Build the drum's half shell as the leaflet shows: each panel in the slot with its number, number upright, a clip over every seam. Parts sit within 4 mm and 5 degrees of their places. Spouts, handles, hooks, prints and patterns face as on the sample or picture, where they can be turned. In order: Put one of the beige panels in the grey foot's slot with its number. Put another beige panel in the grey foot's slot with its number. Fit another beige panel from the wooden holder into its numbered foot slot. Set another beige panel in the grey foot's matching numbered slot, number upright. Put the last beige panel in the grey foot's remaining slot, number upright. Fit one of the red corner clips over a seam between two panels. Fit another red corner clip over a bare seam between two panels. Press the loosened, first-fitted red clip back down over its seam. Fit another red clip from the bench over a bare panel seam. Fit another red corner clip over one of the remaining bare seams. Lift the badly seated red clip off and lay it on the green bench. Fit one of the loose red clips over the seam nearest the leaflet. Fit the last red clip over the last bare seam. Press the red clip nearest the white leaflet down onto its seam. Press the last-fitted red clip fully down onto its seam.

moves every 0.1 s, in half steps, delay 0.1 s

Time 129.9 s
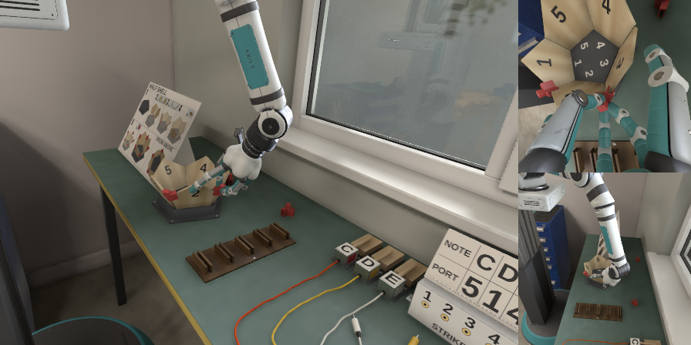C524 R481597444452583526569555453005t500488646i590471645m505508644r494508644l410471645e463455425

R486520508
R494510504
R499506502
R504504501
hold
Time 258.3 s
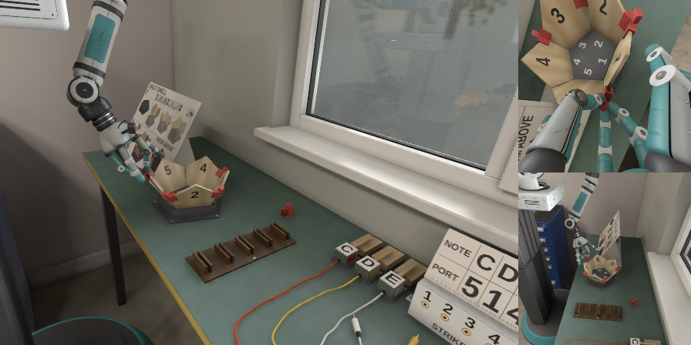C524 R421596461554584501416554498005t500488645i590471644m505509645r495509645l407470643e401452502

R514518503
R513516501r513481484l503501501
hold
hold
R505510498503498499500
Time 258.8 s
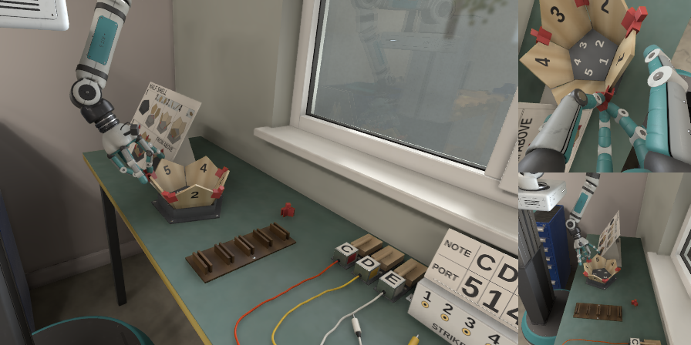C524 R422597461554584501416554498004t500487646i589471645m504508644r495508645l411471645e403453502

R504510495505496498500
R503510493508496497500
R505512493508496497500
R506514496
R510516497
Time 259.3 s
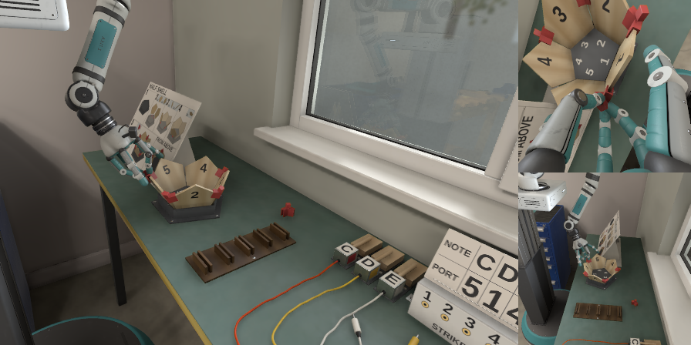C524 R422598461556583506417556498004t500487646i589471645m503508644r495508645l411471645e403456502

R511514500
hold
hold
R508508501500500500500
R506502500498500499500
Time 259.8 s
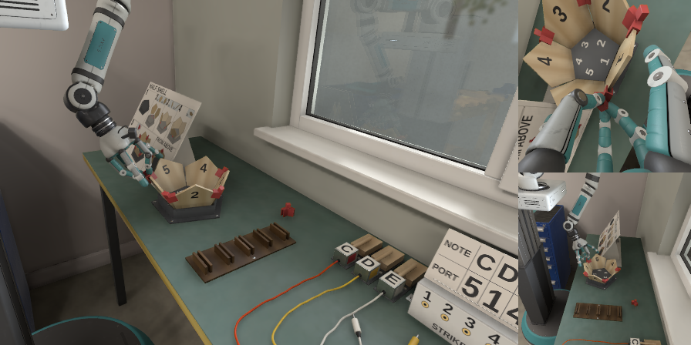C524 R422598460556582507418557497004t500487646i589471645m503508644r495508645l411471645e403457502

R504498501496502500500
R501496503493504502500
R500496504491504501500
R500496504494504500500
R497500503494504498500
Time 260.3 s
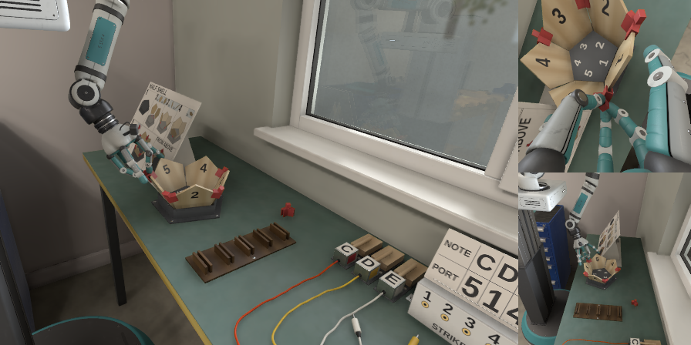C524 R422597461556583500417556496004t500488645i589471645m503508644r496509645l411471645e401453502

R495504502496504494500
hold
R497502501
hold
hold
R500504500504498501500
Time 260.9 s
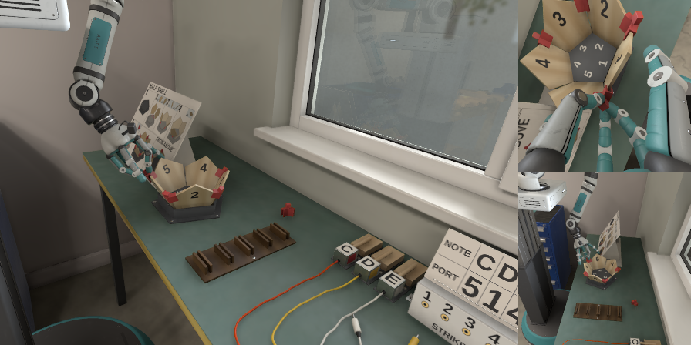C524 R422597461558581497419558497004t500487646i589471645m503508644r495508645l411471645e395453504

R501508498506496500500
R503512499506496500500
R506514502504496501500
R509518504
R511520504
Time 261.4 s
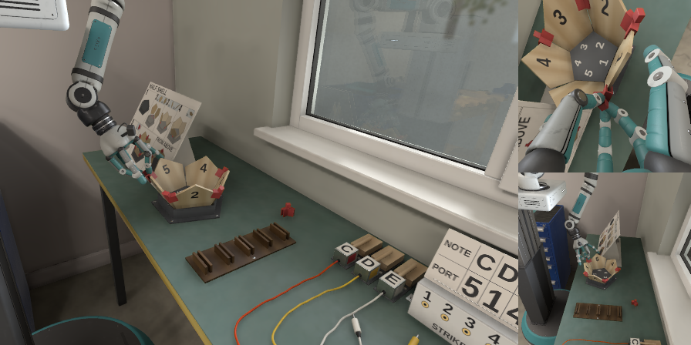C524 R422598461558581501419558497003t500487646i589471645m503507644r496508645l411471645e397455504

R512520507
R515522506
R515522506t500528479m489483486
hold
hold
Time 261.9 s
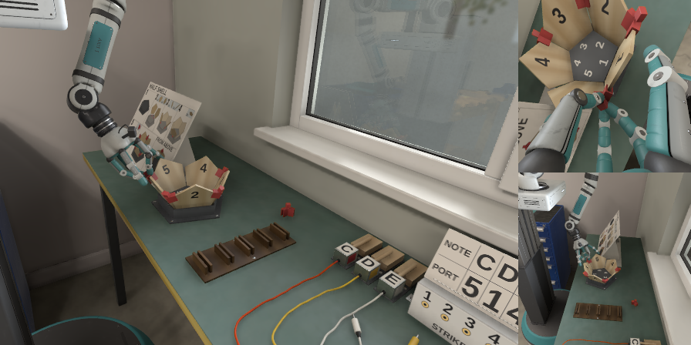C524 R422599461558581501419558496003t500486646i589471645m503507643r495506644l411471645e398456503

R513520505504498501500
R514522503506498502500
R516524504504498501500
R518526505504498501500
R519526505
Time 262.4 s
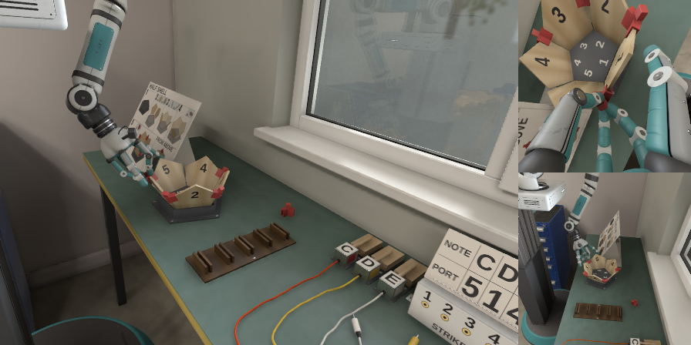C524 R422599461558581503419558497003t500486646i589471645m503507643r495506644l411471645e400458503

R519528505
hold
hold
R515518506499500504500
R511510504494500504500
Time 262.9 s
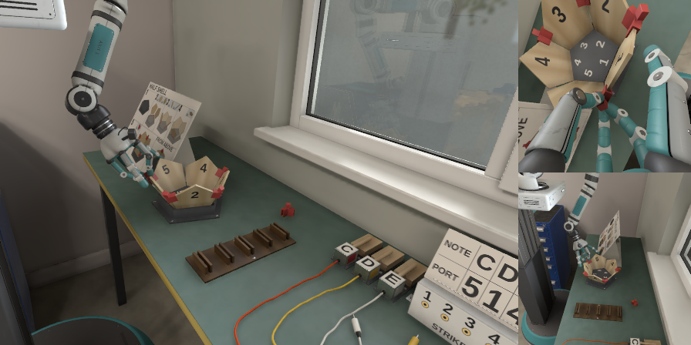C524 R422600461558581504419558497003t500486646i589471645m503506642r495506644l411471645e401458503

R507504503494500504500
R506498502496502505500
R506494502493504506500
R503492503490506505500
R502494505490506503500
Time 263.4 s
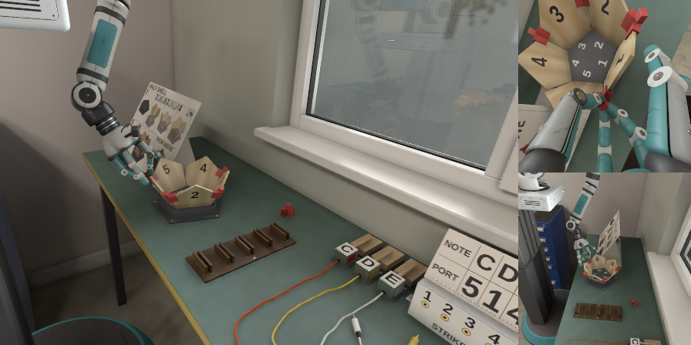C524 R423598461555583498417555495004t500487645i589471645m502508644r495508645l411471645e401454502

R500496504492506503500
R499498502495504502500
hold
Rt500527481m490481485r513481483
hold
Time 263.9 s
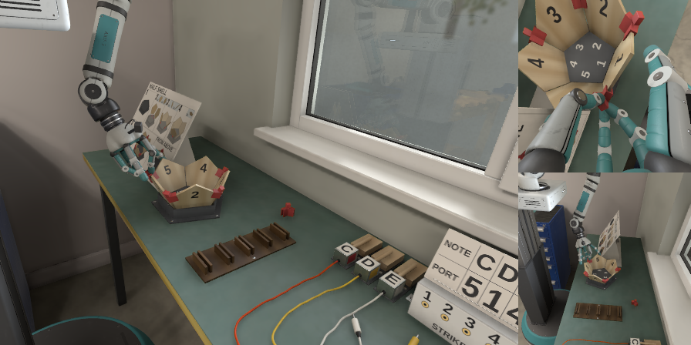C524 R423598462553584491415553495004t500487646i589471645m502508644r495508645l411471645e401450502

hold
R501502496
R501504498
R498504499
R496506500
R498510499504498500500
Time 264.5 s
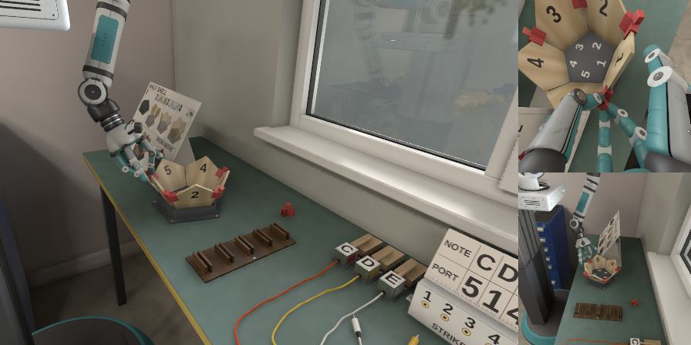C524 R423598462553584491415553495004t500487646i589471645m503508644r495507645l411471645e400450502

R501514498508494497500
R503518499510494497500t500528480m490482486r513483485
R505522498510494497500
R509526499509494499500
R511530500508494501500
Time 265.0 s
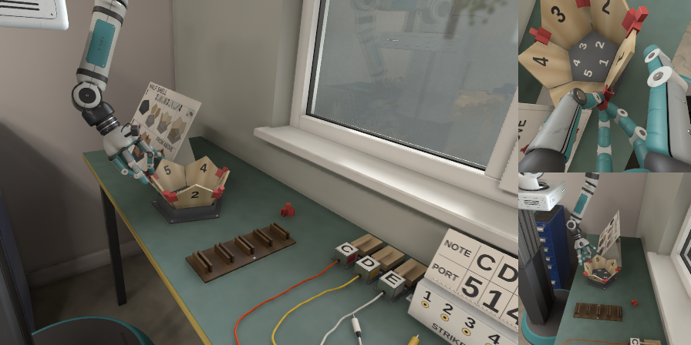C524 R423599462557582499418557495003t500485646i589471645m503506643r495506644l411471645e399454503

R512528502506496502500
hold
hold
R510520502
R508512501
R507506498
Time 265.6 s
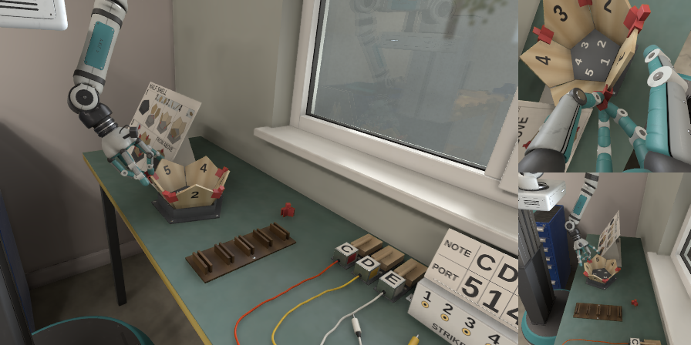C524 R422599462558582502419558495003t500485646i589471645m503506643r495506644l411471645e400456503

R506502496
R502502494
R502502494
R502502494m490481485r513482483
hold
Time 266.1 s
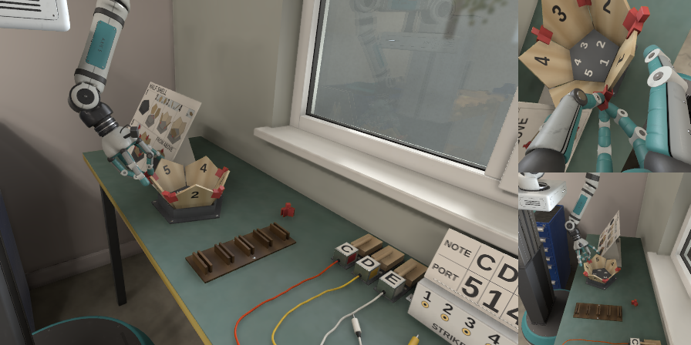C524 R423599461557582502418557495004t500486646i589471645m502508644r495507645l411471645e401456502

hold
hold
R497506501
R497510503
R501512503503498499500
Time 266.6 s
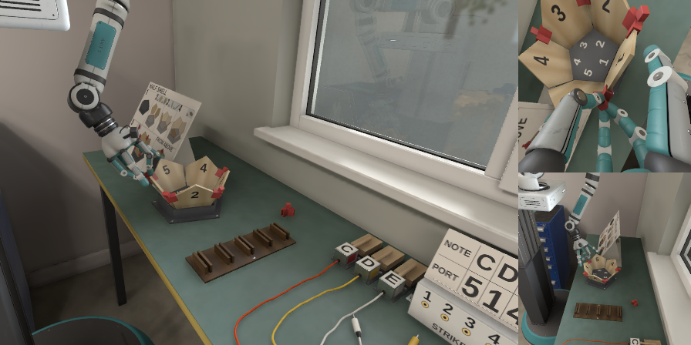C524 R422599461557582502418557495004t500486646i589471645m502507643r495507644l411471645e401456503

R505516504
R509522505m490482486r513483485
R512526507502498501500
hold
hold
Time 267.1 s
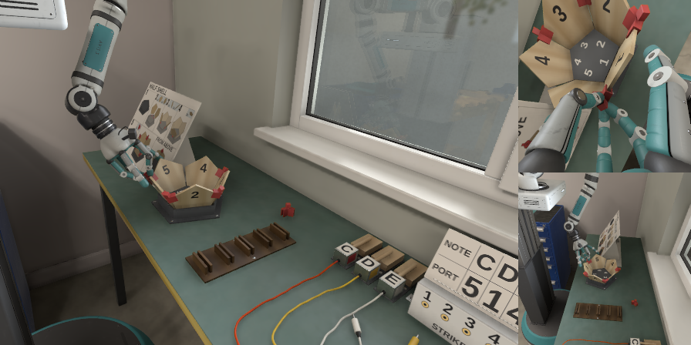C524 R422599461558581504419559495003t500486646i589471645m502506643r495506644l411471645e400458503

R510516506495500502500
R509506505491502501500
R505500504492504503500
R504496501494504504500
R504494501492504505500
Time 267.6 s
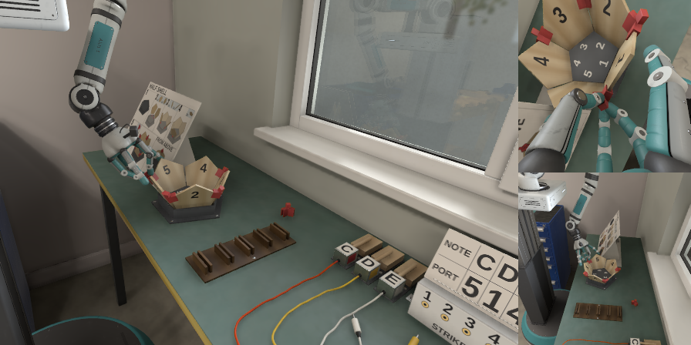C524 R423599461558581498419558494004t500486646i589471645m502507644r495507645l411471645e398456503

R503494503490506505500
R501496503492504503500m490481485r513482483
R498500499497502501500
R496504500499502497500
R493506502498500493500
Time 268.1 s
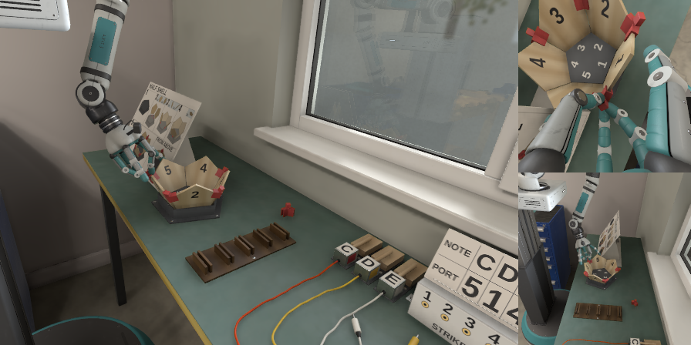C524 R423598462556583492417555493004t500487646i589471645m502508644r495507645l411471645e399452503

R494506500500498494500
R493506497504498495500
R493506495506496496500
R492506493505496498500m490483486r513483485
R493506491505496498500
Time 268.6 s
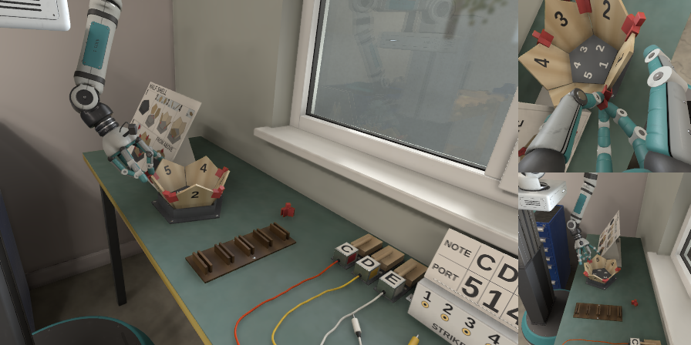C524 R422599462561579494421561493003t500485647i589471645m502506643r494506644l411471645e393456505

R493506491505496498500
hold
Rt500530478m490485487r513485486
hold
hold
R500502496500498506500
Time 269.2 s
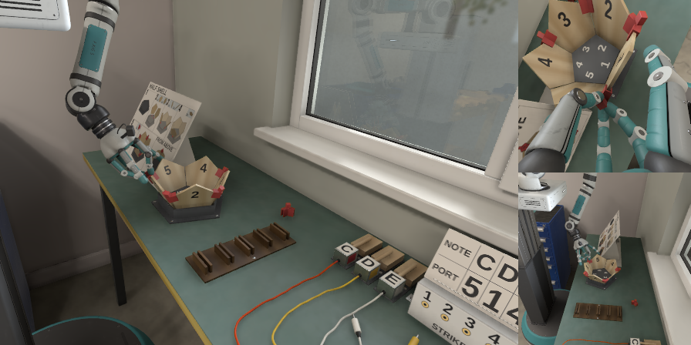C524 R422599462563578498422563494003t500484647i589471645m502505643r494505644l411471645e391458505

R504500500501498509500
R508500497505496510500
R510500495508494507500
R507504492513492499500
R504508491521488491500
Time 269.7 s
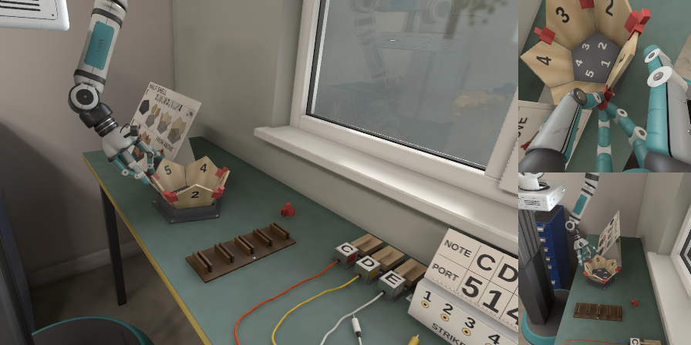C524 R423599461558581502419558493004t500486646i589471645m502507643r494506645l411471645e400456503

R501510492
R502508494508496497500
hold
R505504498500500500500
hold
